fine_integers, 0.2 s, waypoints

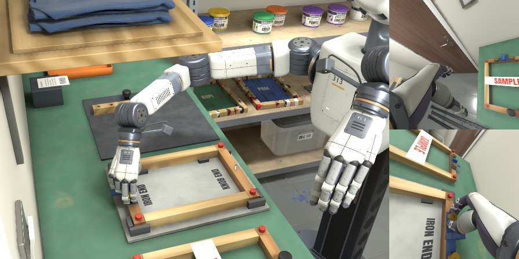R 696 -261 63, -1 -1 -100, 70 71 -1, 18, tips 14 31 124, 24 63 125, 6 65 125, -10 40 62, -21 39 57. L 610 254 412, 0 0 -100, -97 -24 0, 96, tips 15 12 123, 21 -106 124, 4 -106 125, -13 -107 122, -28 -104 102. Base. Camera 1209 550 924, -56 -62 -56, -76 65 5
69599,-26096,6311,-11921,-28992,131,1770,1439,3103,12415,2372,6281,12506,645,6464,12488,-961,4028,6246,-2084,3941,5658,61041,25390,41227,24696,-19416,54,9600,1506,1198,12309,2108,-10566,12423,399,-10620,12530,-1252,-10689,12155,-2814,-10438,10221,0,0,0

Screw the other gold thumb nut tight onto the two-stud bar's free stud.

69741,-26081,6296,-16924,-26462,49,374,1555,4522,12015,2279,5584,12307,641,5752,12281,-963,4029,6017,-2084,3941,5458,61149,25464,41160,24565,-19582,54,9600,1506,1198,12309,2108,-10566,12423,399,-10620,12530,-1252,-10689,12155,-2814,-10438,10221,-3,-1,2
